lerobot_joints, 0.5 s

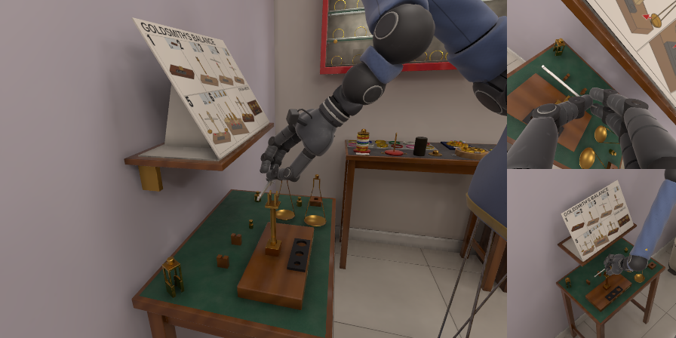R joints 136 3 -122 130 -71 -12 -91, 679 6 245, 67 -16 -72, 32 -81 48, 0, tips 0 -9 176, 15 6 176, -15 9 178. Torso joints 607. Base. Camera 616 605 462, 17 -93 -33, -99 -16 -4
{"j1.pos": 136.3, "j2.pos": 3.3, "j3.pos": -121.9, "j4.pos": 130.4, "j5.pos": -70.9, "j6.pos": -12.3, "j7.pos": -90.6, "grip.pos": 0, "thumb_x.pos": 0.0, "thumb_y.pos": -8.8, "thumb_z.pos": 175.6, "index_x.pos": 15.2, "index_y.pos": 6.1, "index_z.pos": 176.2, "middle_x.pos": -15.2, "middle_y.pos": 9.0, "middle_z.pos": 177.9, "t1.pos": 607.2, "forward.pos": 0.0, "left.pos": 0.0, "turn_left.pos": 0.0}

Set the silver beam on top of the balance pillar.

{"j1.pos": 136.4, "j2.pos": 0.5, "j3.pos": -121.5, "j4.pos": 129.5, "j5.pos": -70.9, "j6.pos": -10.6, "j7.pos": -88.3, "grip.pos": 0, "thumb_x.pos": 0.0, "thumb_y.pos": -4.6, "thumb_z.pos": 173.7, "index_x.pos": 15.2, "index_y.pos": 5.8, "index_z.pos": 175.9, "middle_x.pos": -15.2, "middle_y.pos": 2.2, "middle_z.pos": 175.1, "t1.pos": 608.1, "forward.pos": 0.0, "left.pos": 0.2, "turn_left.pos": 0.0}
